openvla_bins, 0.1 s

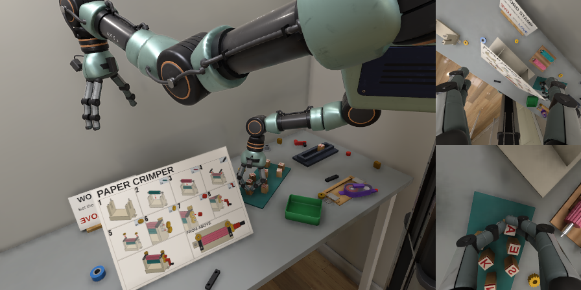R 116 156 1009, -9 95 30, -96 -17 22, 5, tips 0 -12 143, 12 3 142, -12 18 147. L -261 -84 687, 9 87 48, 38 -47 79, 126, tips 0 75 145, 12 -74 147, -12 -74 147. Base. Camera 1472, -9 -87 -48

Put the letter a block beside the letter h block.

128 128 128 128 128 128 0 128 126 129 128 130 129 128 131 129 128 128 128 128 128 128 255 128 128 128 128 128 128 128 128 128 128 128 128
